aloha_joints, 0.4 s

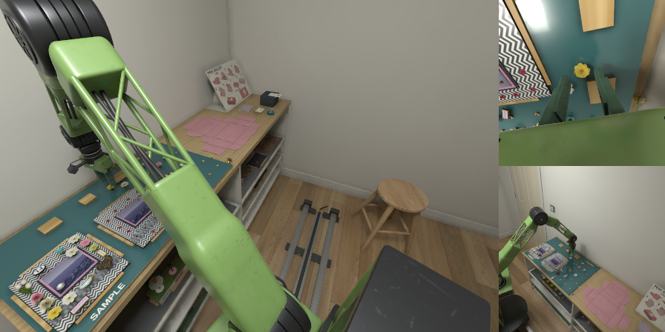R joints -3 40 99 0 40 71, 873 43 50, 0 0 -100, 93 36 0, 42. Torso joints 538. Base. Camera -2 131 671, 52 -58 -63, -74 -67 0
[-0.052, 0.705, 1.736, 0.005, 0.700, 1.247, 0.40, 0.538, 0.000, 0.000, 0.000]

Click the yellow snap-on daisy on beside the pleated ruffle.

[-0.054, 0.716, 1.744, 0.006, 0.680, 1.249, 0.40, 0.538, 0.000, 0.000, 0.000]
